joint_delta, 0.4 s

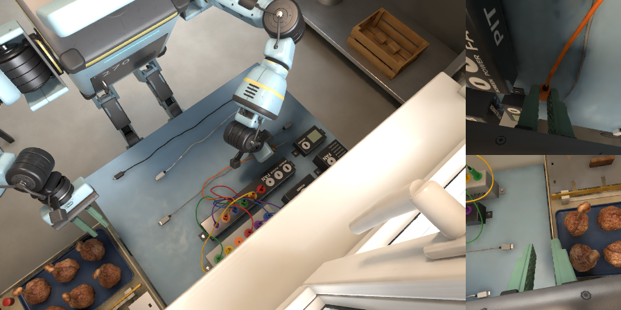R joints 148 80 -112 134 71 -68 52, 476 -335 196, 57 6 -82, 10 -99 0, 22. L joints 129 17 -122 91 81 -88 -26, 550 189 44, 16 51 -84, -98 20 -6, 12. Torso joints 374. Base. Camera 780 -191 991, -28 27 -92, 64 77 3

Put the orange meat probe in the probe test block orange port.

R496499497499496503501500 L568582608562551551619488 T502 B500500500
